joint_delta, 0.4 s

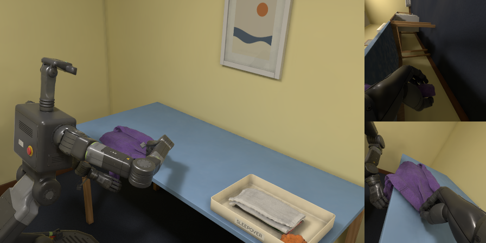R joints 70 66 -66 102 121 -48 -46, 491 -204 803, 0 34 -94, 43 85 31, 0, tips 14 39 125, 22 48 125, 2 48 126, -13 47 121, -28 49 109. L joints 40 32 -90 102 -29 -35 12, 404 -3 541, 76 1 -65, -1 100 0, 37, tips 15 -19 124, 21 -72 126, 4 -70 126, -13 -72 122, -27 -70 109. Torso joints 169. Base. Camera -558 -1467 1721, 66 64 -40, 71 -71 3

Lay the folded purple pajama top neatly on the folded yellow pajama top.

Rt505534484i497482491m503490494r500501500l500501500 L500500500500500500500484t500492500i500510500m500509500r500510500l500508500 B500500500
